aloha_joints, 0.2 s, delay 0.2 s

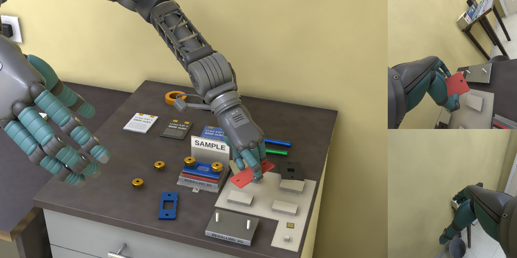R joints 89 41 -74 121 -139 86 -56, 571 -60 1243, 46 52 -72, 81 -58 10, 96, tips 15 -12 123, 21 106 124, 4 106 125, -13 107 122. L joints -20 68 -4 114 46 -27 3, 488 386 888, 29 7 -95, -86 46 -23, 33, tips 15 -14 112, 15 -79 114, 6 -45 63, -11 -43 55. Torso joints 400. Base. Camera 966 -362 1547, -54 65 -53, 77 64 -1
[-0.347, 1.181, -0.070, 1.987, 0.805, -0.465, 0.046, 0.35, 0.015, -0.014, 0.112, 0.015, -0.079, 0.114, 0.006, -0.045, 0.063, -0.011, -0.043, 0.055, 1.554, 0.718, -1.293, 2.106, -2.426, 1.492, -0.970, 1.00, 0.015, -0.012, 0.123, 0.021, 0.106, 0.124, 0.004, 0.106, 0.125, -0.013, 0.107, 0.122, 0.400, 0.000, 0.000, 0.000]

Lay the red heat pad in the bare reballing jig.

[0.170, 1.119, -0.433, 1.784, 1.427, -0.837, -0.674, 0.19, 0.015, -0.020, 0.111, 0.016, -0.074, 0.113, 0.006, -0.045, 0.063, -0.011, -0.043, 0.055, 1.554, 0.719, -1.292, 2.104, -2.425, 1.491, -0.972, 1.00, 0.015, -0.012, 0.123, 0.021, 0.106, 0.124, 0.004, 0.106, 0.125, -0.013, 0.107, 0.122, 0.400, 0.000, 0.000, 0.000]
